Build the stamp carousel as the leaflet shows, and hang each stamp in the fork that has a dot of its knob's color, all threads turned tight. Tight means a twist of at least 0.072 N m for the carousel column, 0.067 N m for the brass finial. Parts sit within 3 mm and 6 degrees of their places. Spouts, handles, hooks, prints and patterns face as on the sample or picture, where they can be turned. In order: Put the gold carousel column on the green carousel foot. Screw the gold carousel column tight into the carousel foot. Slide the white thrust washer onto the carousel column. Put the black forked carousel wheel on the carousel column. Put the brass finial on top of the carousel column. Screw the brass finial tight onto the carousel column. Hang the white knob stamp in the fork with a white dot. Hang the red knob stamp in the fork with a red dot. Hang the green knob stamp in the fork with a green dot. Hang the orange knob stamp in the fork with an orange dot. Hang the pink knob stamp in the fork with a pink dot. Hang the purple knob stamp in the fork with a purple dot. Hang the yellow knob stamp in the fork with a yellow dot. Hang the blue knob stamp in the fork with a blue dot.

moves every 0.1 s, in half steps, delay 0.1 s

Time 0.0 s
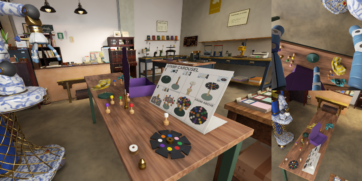C518 R360508445500600500478500598142t500418647i571541647m429541647e280438462

hold
B501499500
B505496500
B511492500
B516488500
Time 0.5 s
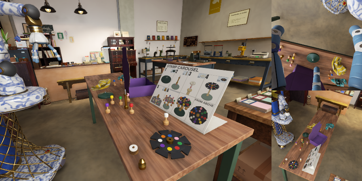C518 R362507444500600500478500598142t500418647i571541647m429541647e283438461

B521483500
B526479500
B531476500
B535473500
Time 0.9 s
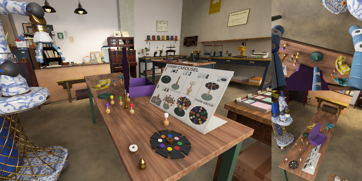C518 R374508438500600500478500598142t500418647i571541647m429541647e295438455

B538470500
B541468500
B545465500
B548463501
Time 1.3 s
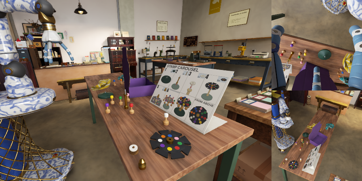C518 R393507429500600500478500598142t500418647i571541647m429541647e314438446

B549462501
B550461500
B551461500
B551460500
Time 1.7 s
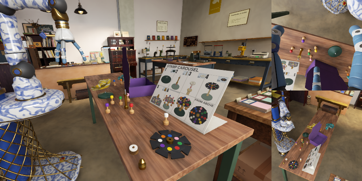C518 R417508418500600500478500598142t500418647i571541647m429541647e338438434

B550461500
B549461500
B547463500
B545465500
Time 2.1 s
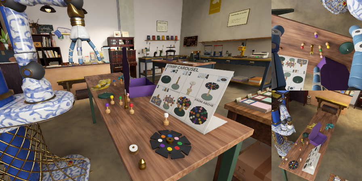C518 R441508407500600500478500598142t500418647i571541647m429541647e362438423

B543467500
B540470500
B536472500
B531476500
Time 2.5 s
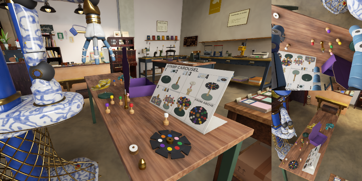C518 R460508398500600500478500598142t500418647i571541647m429541647e381438414

B526479501
B522483501
B517486500
B512491500
